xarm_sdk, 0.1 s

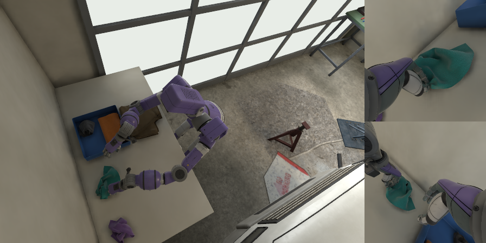R 623 -95 154, 14 1 -99, 99 10 14, 42, tips 14 18 124, 21 75 125, 4 75 125, -13 76 122. L 718 78 14, 1 0 -100, -93 36 -1, 0, tips 16 -44 122, 20 -58 124, 4 -57 124, -13 -55 122. Base. Camera 680 404 1469, -38 -30 -87, -79 59 15
right.set_servo_cartesian([623.4, -95.0, 154.2, 172.0, 0.5, 95.6])
right.set_gripper_position(369)
right.move_thumb(14.4, 18.2, 124.2)
right.move_index(20.9, 74.9, 125.1)
right.move_middle(3.9, 75.1, 125.2)
right.move_ring(-12.7, 75.5, 121.8)
left.set_servo_cartesian([718.1, 78.1, 13.9, -179.6, 0.1, -111.4])
left.set_gripper_position(0)
left.move_thumb(15.6, -44.1, 122.0)
left.move_index(20.4, -57.7, 124.3)
left.move_middle(3.6, -56.9, 123.7)
left.move_ring(-12.7, -55.0, 121.8)
base.move(0.0, 0.0, 0.0)

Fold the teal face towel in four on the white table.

right.set_servo_cartesian([624.0, -94.9, 153.8, 172.0, 0.5, 95.6])
right.set_gripper_position(370)
right.move_thumb(14.5, 18.0, 124.2)
right.move_index(20.9, 74.9, 125.0)
right.move_middle(4.0, 75.1, 125.2)
right.move_ring(-12.7, 75.6, 121.7)
left.set_servo_cartesian([717.5, 79.5, 8.9, -180.0, 0.3, -111.3])
left.move_thumb(17.6, -62.1, 114.0)
left.move_index(20.1, -44.6, 119.5)
left.move_middle(4.3, -52.3, 121.8)
base.move(-0.1, -0.1, 0.0)
